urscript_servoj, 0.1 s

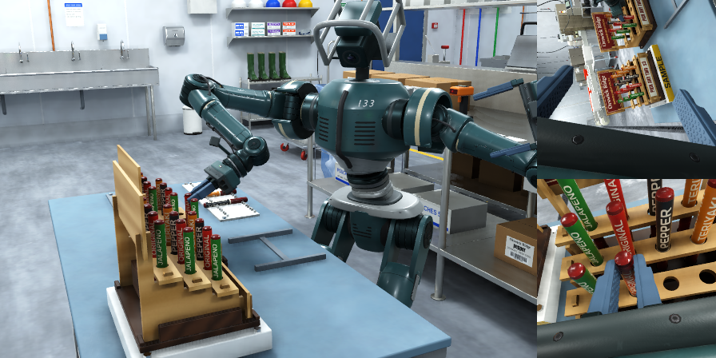R joints 108 34 -123 120 -141 93 123, 526 -213 147, 75 -43 -50, -50 -87 0, 17. L joints 20 71 32 83 -44 109 -152, 345 445 367, 28 -90 -34, 14 39 -91, 110. Torso joints 363. Base. Camera 1508 763 567, -77 -58 -26, -59 80 -2
servoj([1.8895, 0.5862, -2.1404, 2.0897, -2.4687, 1.6235, 2.1495]) # right
rq_move(216) # right
servoj([0.3523, 1.2391, 0.5575, 1.4406, -0.7704, 1.9107, -2.6484]) # left
rq_move(0) # left
set_torso([0.363])
set_base([0.000, 0.000, 0.0000])

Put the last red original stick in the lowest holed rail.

servoj([1.8793, 0.5883, -2.1359, 2.0890, -2.4763, 1.6274, 2.1485]) # right
rq_move(225) # right
servoj([0.3477, 1.2335, 0.5635, 1.4430, -0.7748, 1.9125, -2.6492]) # left
set_torso([0.365])
